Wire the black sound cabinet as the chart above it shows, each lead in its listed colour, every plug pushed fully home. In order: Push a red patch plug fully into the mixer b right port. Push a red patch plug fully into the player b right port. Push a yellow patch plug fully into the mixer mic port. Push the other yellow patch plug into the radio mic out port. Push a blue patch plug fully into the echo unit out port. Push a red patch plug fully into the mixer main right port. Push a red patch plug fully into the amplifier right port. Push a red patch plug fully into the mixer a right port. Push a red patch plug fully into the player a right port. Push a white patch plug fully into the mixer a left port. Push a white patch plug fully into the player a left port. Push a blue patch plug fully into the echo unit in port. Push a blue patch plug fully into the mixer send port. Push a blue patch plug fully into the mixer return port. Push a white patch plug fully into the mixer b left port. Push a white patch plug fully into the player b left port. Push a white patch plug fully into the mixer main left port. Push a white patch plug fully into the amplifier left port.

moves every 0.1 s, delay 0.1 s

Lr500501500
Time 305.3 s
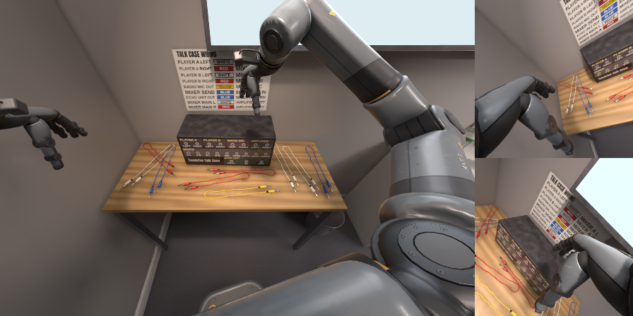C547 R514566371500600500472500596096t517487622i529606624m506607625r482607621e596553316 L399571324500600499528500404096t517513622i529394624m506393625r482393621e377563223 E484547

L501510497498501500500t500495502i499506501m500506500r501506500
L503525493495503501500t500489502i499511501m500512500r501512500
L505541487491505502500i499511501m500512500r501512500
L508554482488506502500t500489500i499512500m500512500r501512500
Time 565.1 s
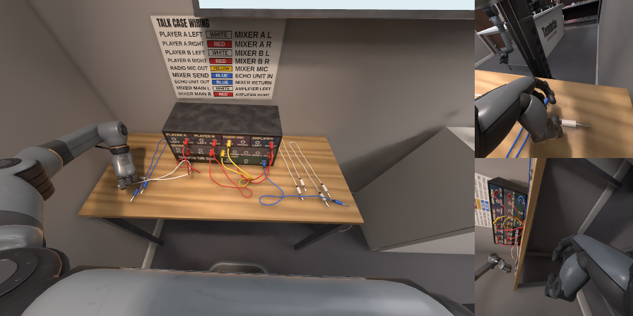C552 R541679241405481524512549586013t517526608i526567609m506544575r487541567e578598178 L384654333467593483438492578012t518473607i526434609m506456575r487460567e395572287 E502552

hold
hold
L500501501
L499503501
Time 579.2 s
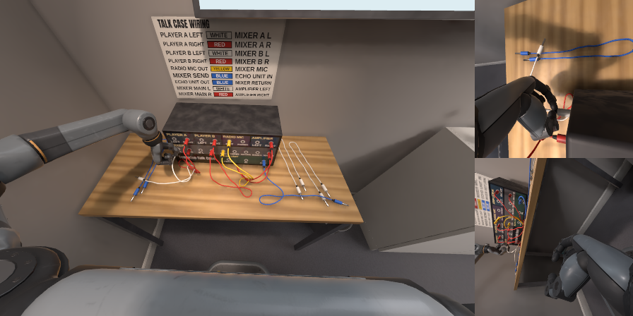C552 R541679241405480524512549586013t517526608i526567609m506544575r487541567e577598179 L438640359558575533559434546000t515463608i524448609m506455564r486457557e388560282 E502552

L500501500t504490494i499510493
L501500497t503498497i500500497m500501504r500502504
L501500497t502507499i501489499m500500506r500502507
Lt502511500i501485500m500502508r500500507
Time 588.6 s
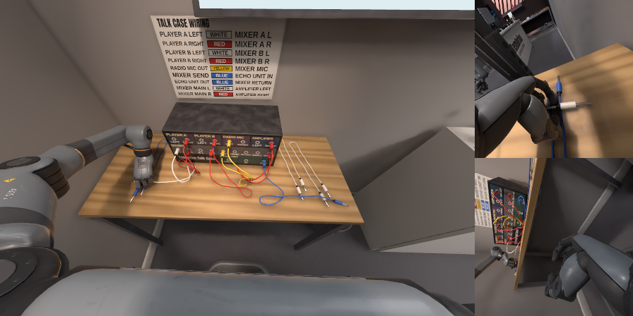C552 R541679241405481524512549586013t517526608i526567609m506544575r487541567e578598178 L400662340478598501476494597012t517474608i526434609m506456575r487460567e400575291 E502552

L500500500500501500500
hold
L499500500500502499500
L500500500
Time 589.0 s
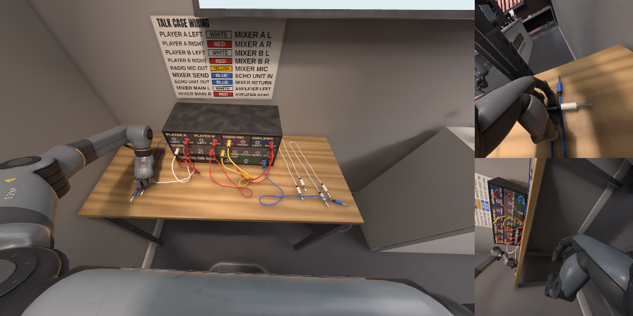C552 R541679241405481524512549586013t517526608i526567609m506544575r487541567e578598178 L400662340478598501477494597012t517474608i526434609m506456575r487460567e400575291 E502552

hold
hold
hold
hold
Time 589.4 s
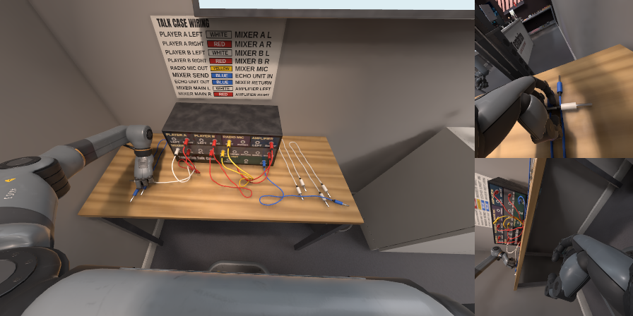C552 R541679241405481524512549586013t517526608i526567609m506544575r487541567e578598178 L400662340479598501476494597012t517474608i526434609m506456575r487460567e399575291 E502552

L499500499499498500500
L497500498498496501500
L496499497498496502500
L496499496498496502500
L496500496499496501500
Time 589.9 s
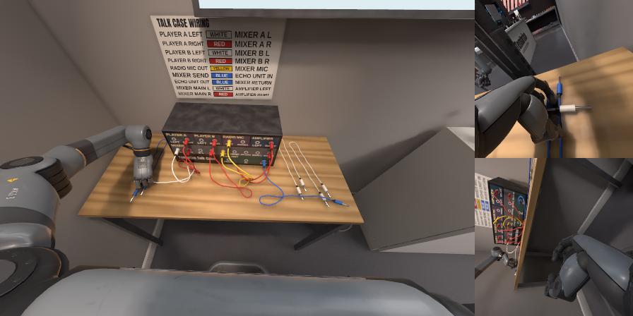C552 R541679241405481524512549586013t517526608i526567609m506544575r487541567e578598178 L399662339477597498472496596012t517474608i526434609m506456575r487460567e400575291 E502552

L497503497499496501500
L498505499
L499506500
L500506500
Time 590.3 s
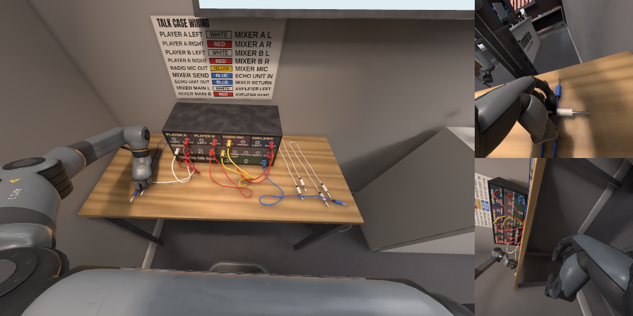C552 R541679241405481524512549586013t517526608i526567609m506544575r487541567e578598178 L398663338476597495468497595012t517474608i526434609m506456575r487460567e401576292 E502552

L500506499
L500500500
L500499499
hold
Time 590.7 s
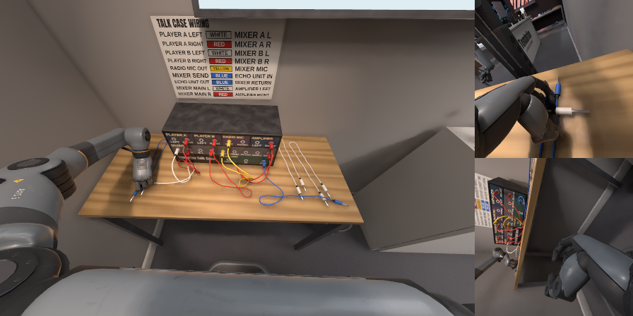C552 R541679241405480524512549586013t517526608i526567609m506544575r487541567e577598178 L397664339476597495468497595012t517474607i526434609m506456575r487460567e401577292 E502552

hold
L500500500
hold
hold
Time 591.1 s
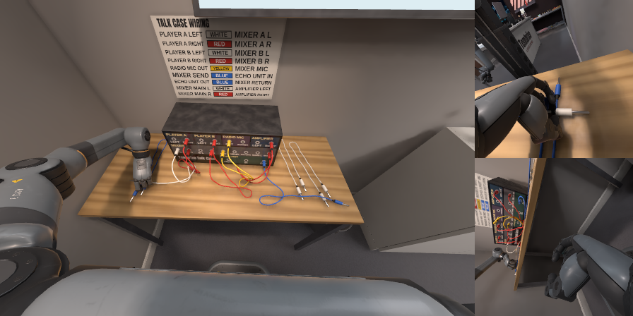C552 R541679241405480524512549586013t517526608i526567609m506544575r487541567e578598178 L398664338476597495468497595012t517474607i526434609m506456575r487460567e401576292 E502552

hold
hold
Lt500495500i499505500
hold
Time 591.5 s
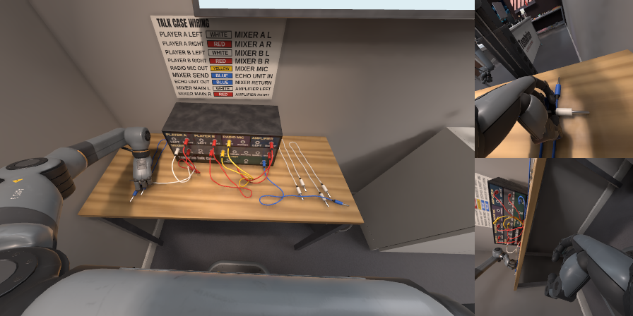C552 R541679241405481524512549586013t517526608i526567609m506544575r487541567e578598178 L398664338476597495468497595012t517474607i526434609m506456575r487460567e401576292 E502552

L500501500
Li499505500
Li499505500
L500501499t500498500i499505500
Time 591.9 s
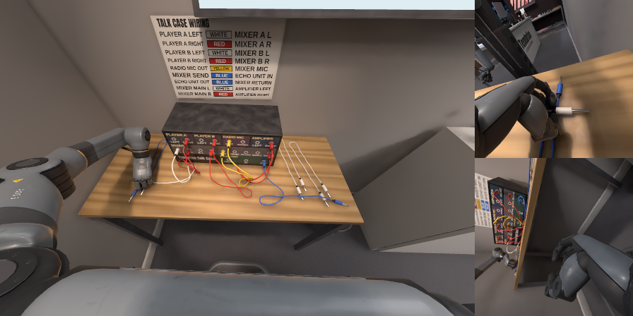C552 R541679241405481524512549586013t517526608i526567609m506544575r487541567e578598178 L398664338476597495468497595006t517470608i525439609m506456575r487460567e401576292 E502552

Lt500497500i499506500
Lt500496500i499506500
Lt500501500i499506499
Lt500501500i499506499
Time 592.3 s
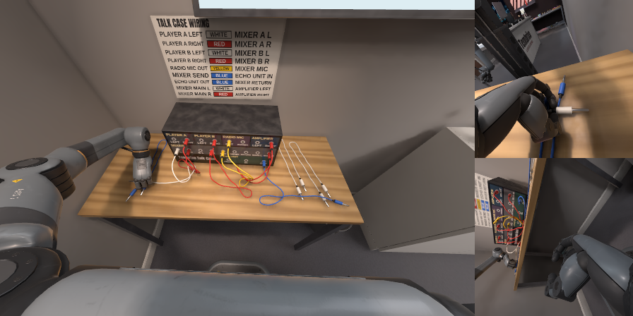C552 R541679241405480524512549586013t517526608i526567609m506544575r487541567e578598178 L398664338476597495468497595001t517469608i525446610m506456575r487460567e401576292 E502552

Lt500497499i500503498
Lt501492497i500506496m500500498r500500498
Lt501487495i499509493m500500497r500500497
Lt502487495i499510493
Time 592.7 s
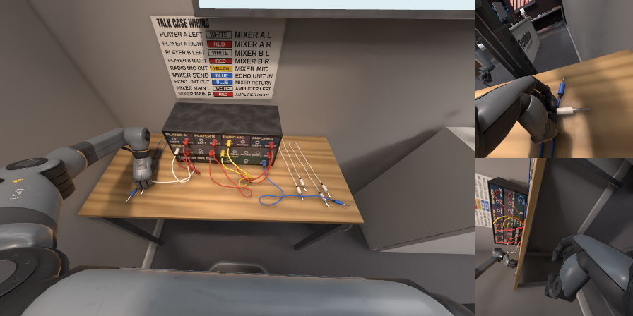C552 R541679241405480524512549586013t517526608i526567609m506544575r487541567e578598178 L398664338476597495468497595000t517469607i524449609m506456574r487460566e401576292 E502552

Lm500500497r500500497
Lt502489496m500500497r500500497
Li499510493m500500497
Lt503489496m500500497r500500497
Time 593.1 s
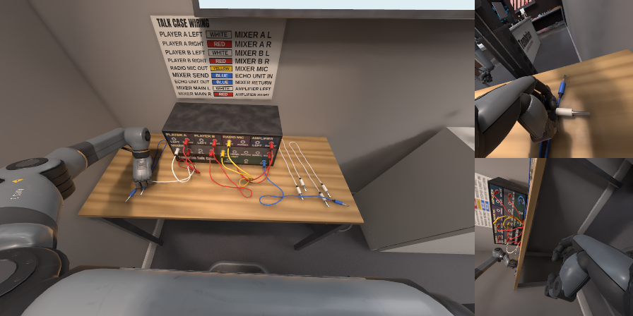C552 R541679241405481524512549586013t517526608i526567609m506544575r487541567e578598178 L398664338476597495468497595000t516466606i524450608m506456570r487460562e401577292 E502552

Li499511493m500500497
hold
Lm500500497r500499497
L500500500
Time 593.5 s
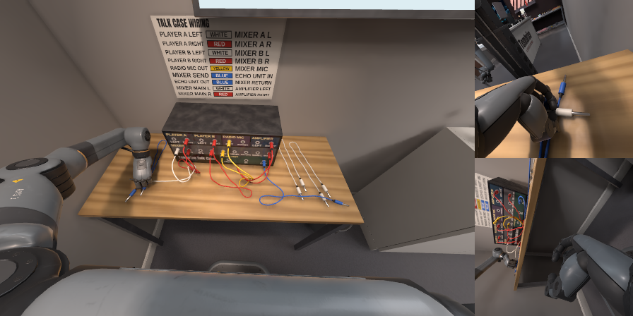C552 R541679241405481524512549586013t517526608i526567609m506544575r487541567e578598178 L398664338476597495468497595000t516465607i524450609m506456567r487459560e401577292 E502552

L500496500
L500490500t503488495m500499498r500499499
L500484500
L501481499500501500500
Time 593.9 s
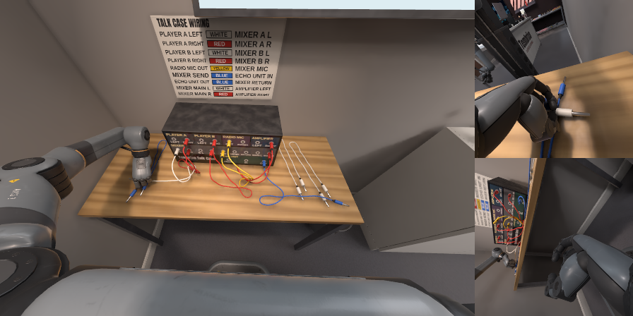C552 R541679241405481524512549586013t517526608i526567609m506544575r487541567e578598178 L398662338476597495468497595000t516465607i524450609m506456565r487458557e400575291 E502552

L502481497499502500500t503491496i499510493r500499499
L503482496499504500500t503494498i500507496
L502488496500504500500t503495499i500506497
L501495498
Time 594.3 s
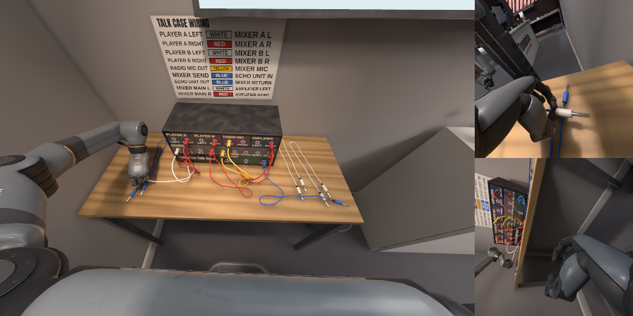C552 R541679241405480524512549586013t517526608i526567609m506544575r487541567e578598178 L398654337476597495471497596000t515465607i524450609m506455563r486457556e396571289 E502552

hold
hold
L500498500
L500486500
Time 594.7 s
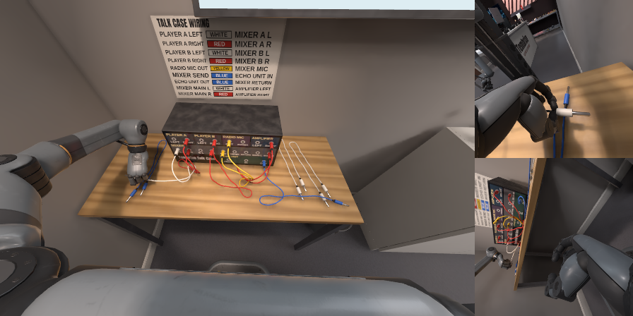C552 R541679241405481524512549586013t517526608i526567609m506544575r487541567e578598178 L399653337476597496473497596000t516465608i524449610m506455563r486457556e395570288 E502552

L500475500500501500500
L501472499500508500500
L503474498500517500500
L506476497500522500500
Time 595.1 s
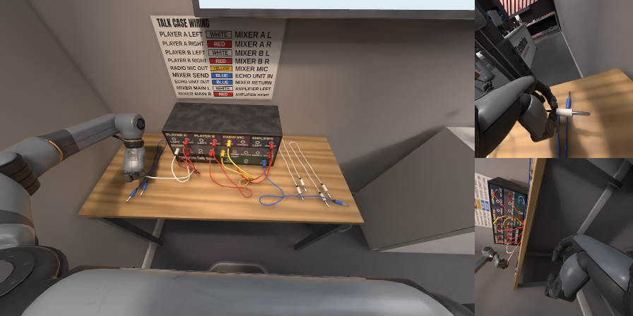C552 R541679241405481524512549586013t517526608i526567609m506544575r487541567e578598178 L399643337476597498481497598000t516465608i524449610m506455563r486457556e392563286 E502552

L509477496499524500500t502493497i499508495
L511478496499524500500t502491496i499509494
L513479496499524500500i499510493
L514480496500524500500t503489495i499511492
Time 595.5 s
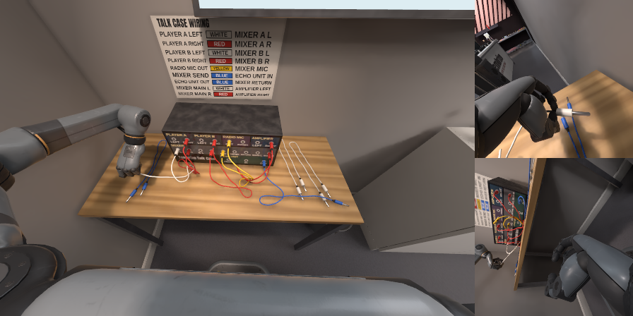C552 R541679241405480524512549586013t517526608i526567609m506544575r487541567e578598178 L402634335476597506512497599000t516465608i524450610m506455563r486457556e390558284 E502552

L515480496500524500500t503488495
L516481496500524500500t503487494i499512491
L517482497500524500500
L516483498501523499500
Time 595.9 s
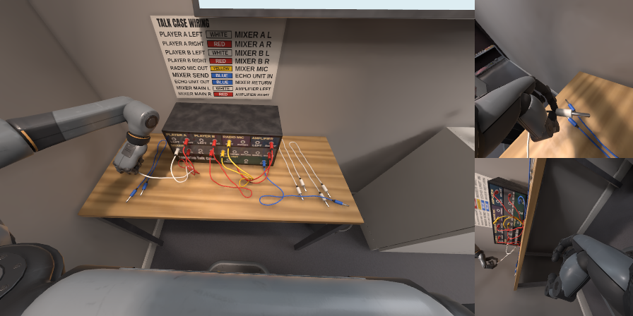C552 R541679241405480524512549586013t517526608i526567609m506544575r487541567e578598178 L410625334481597515551496586000t515464607i524450609m506455563r486457556e388551281 E502552

L516484498502522496500
L516485498504521491500
L516487498505520488500
L517487499504519486500
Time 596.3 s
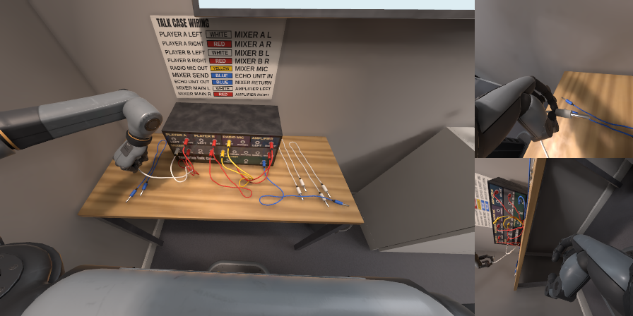C552 R541679241405480524512549586013t517526608i526567609m506544575r487541567e578598178 L416619334493597523573489567000t515464607i524450609m506455563r486457556e385546277 E502552

L518487500504517484500
L523486502504510481500
L528487504504502478500
L527497508503499476500t504490495i499511492
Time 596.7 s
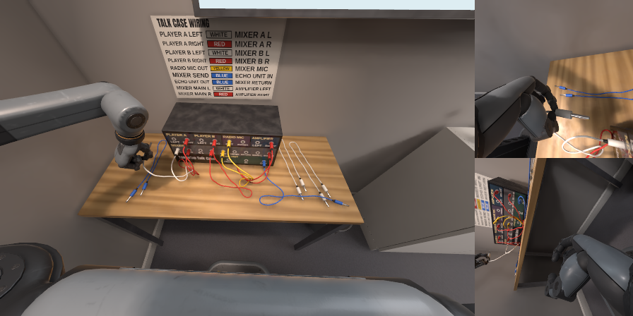C552 R541679241405480524512549586013t517526608i526567609m506544575r487541567e578598178 L426613334521594528581467548000t514464607i524450609m506455563r486457556e383541268 E502552

L522509512503499476500t504493498i499508495m500500501r500500501
L513518513503499479500t504496499i500505497m500501502r500501502
L504523511503499482500m500501504r500502504
L500523508502499488500
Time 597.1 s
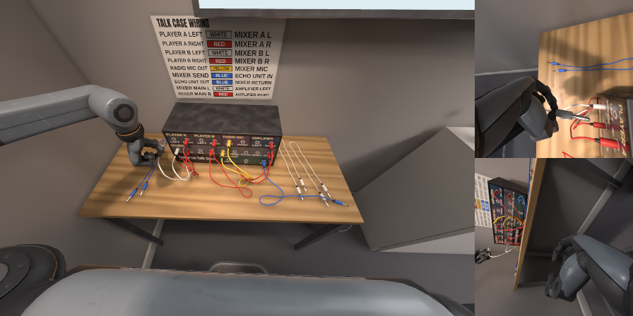C552 R541679241405481524512549586013t517526608i526567609m506544575r487541567e578598178 L437615338550580532566440546000t514464607i524451609m506455564r486457557e381541265 E502552

L499521505501499494500m500500504r500501503
L500513503
Lr500500502
Lr500500501
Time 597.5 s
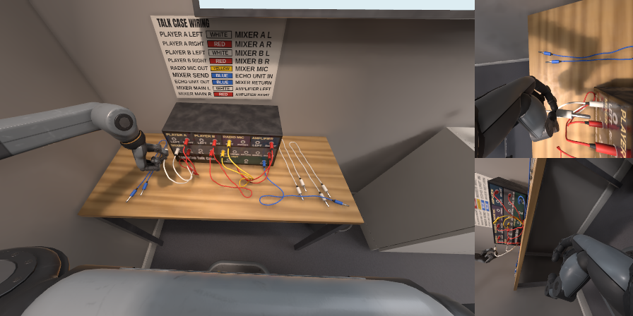C552 R541679241405481524512549586013t517526608i526567609m506544575r487541567e578598178 L437623341559573534558432546000t515464608i524451610m506456569r487459561e381544265 E502552

Lm500500499r500500499
L500501501m500500498
L501503505499499499500
L503505509497498499500
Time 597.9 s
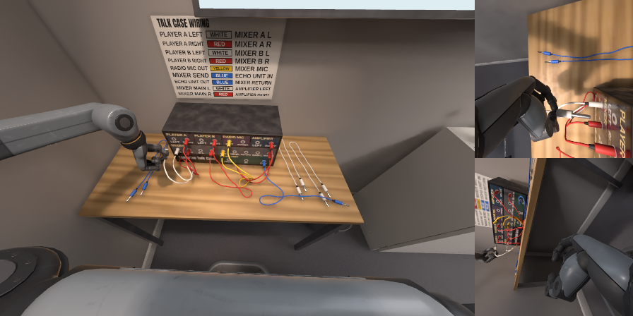C552 R541679241405481524512549586013t517526608i526567609m506544575r487541567e578598178 L437623341559573534558432546000t515464608i524451610m506456568r487459560e381544265 E502552

L505506512495497499500
L506507513495497499500
L506508512496498499500
L505507511
